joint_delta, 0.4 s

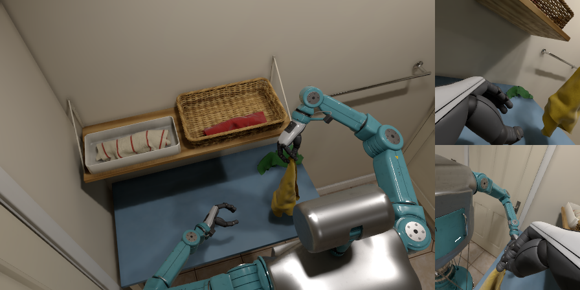R joints 104 22 -73 75 134 -95 -25, 401 -44 457, -42 -7 -91, -15 99 0, 0, tips 8 48 122, 19 33 118, 2 54 128. L joints 15 70 -44 117 137 -13 -12, 385 167 181, -9 -90 -43, -99 10 0, 37, tips 15 -21 124, 21 -73 125, 4 -73 125. Torso joints 353. Base. Camera -164 346 1386, 60 -14 -79, -27 -96 -3

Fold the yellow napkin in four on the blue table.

Rt512532482i499490494m504481489 L500500500500500500500499t500500500i500500500m500500500 B500500500
